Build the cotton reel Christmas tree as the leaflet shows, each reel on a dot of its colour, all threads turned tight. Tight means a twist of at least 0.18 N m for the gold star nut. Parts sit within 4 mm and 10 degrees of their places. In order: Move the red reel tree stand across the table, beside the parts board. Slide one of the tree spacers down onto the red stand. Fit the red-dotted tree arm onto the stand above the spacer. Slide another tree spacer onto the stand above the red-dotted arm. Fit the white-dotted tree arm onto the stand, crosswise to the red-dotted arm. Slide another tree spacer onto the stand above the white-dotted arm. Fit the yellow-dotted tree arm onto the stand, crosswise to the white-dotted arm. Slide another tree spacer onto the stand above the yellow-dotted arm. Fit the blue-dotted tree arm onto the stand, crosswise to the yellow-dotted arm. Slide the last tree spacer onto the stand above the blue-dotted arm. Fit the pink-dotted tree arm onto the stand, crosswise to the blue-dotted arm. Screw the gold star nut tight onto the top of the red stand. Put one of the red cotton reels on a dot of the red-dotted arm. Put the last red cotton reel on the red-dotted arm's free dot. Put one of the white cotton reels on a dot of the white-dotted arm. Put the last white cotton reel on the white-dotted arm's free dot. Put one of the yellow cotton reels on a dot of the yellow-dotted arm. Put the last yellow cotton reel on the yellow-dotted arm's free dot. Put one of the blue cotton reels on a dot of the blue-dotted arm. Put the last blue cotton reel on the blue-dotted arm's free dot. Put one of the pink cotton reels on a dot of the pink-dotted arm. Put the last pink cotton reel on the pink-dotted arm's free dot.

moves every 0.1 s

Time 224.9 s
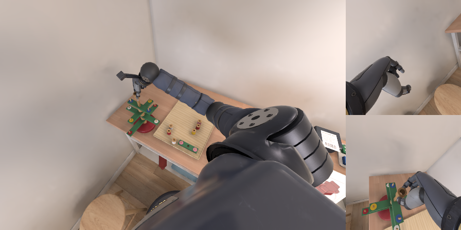C553 R449623376475596489460501592012t516528624i515566625m506545563r490543556l478542551e542607334 L373630223483597520563526427026t515482624i515425626m507456574r490460566l478461560e405540133 E460554

hold
R500506498501500501500
R499511497
R500513498
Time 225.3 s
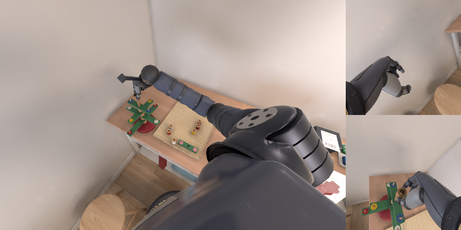C553 R448626375475596489460500592012t516528624i515566625m506545563r490543556l478542551e542608332 L373630223483597520563526427026t515482624i515425626m507456574r490460566l478461560e405540133 E460554

R500514500
R500514501
R500513500
R500517500
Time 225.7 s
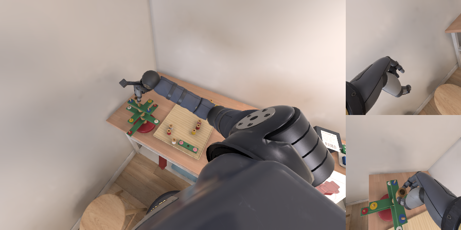C553 R448632375475596489460500592012t516528624i515566625m506545563r490543556l478542551e543610330 L373630223483597520563526427026t515482624i515425626m507456574r490460566l478461560e405540133 E460554

R500520500
R500518500t500513496
R500514500
R500508499
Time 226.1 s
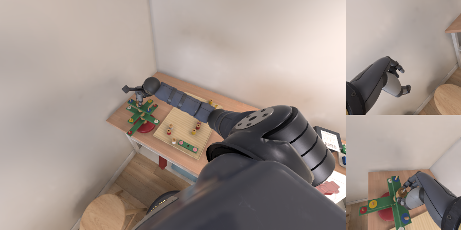C553 R448640375475596489460500592012t515528624i515566625m506545563r490543556l478542551e544612328 L373630223483597520563526427026t515482624i515425626m507456574r490460566l478461560e405540133 E460554

hold
hold
R500500500t501510498i501490498
Rt500503499i500496499
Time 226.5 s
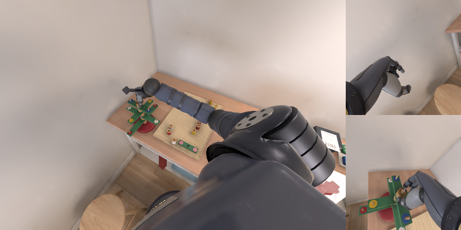C553 R448640375475596489460500592012t515528624i515567625m506545563r490543556l478542551e544612328 L373630223483597520563526427026t515482624i515425626m507456574r490460566l478461560e405540133 E460554

Rt500499500i500501500
Rt500498500i500502500
Rt500497500i500503500
Rt500496500i500504500
